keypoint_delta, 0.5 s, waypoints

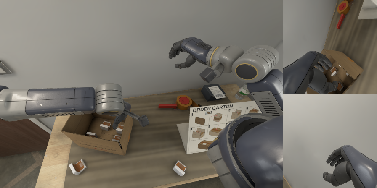R 129 286 406, -33 82 47, -47 -57 67, 25, tips 15 26 124, 21 67 126, 4 66 125, -13 67 121, -27 69 109. L -93 477 247, -32 93 -18, -35 -29 -89, 43, tips 15 -18 124, 21 -76 125, 4 -76 125, -13 -76 121, -27 -78 109. Base. Head -20 50. Camera 803, 0 77 64, 100 0 0

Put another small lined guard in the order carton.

R500500500503503497498498503t500499500i500500500m500500500r500500500l500500500 L644510415491508530517500530t500500500i500500500m500500500r500500500l500499500 B500500500 E499500
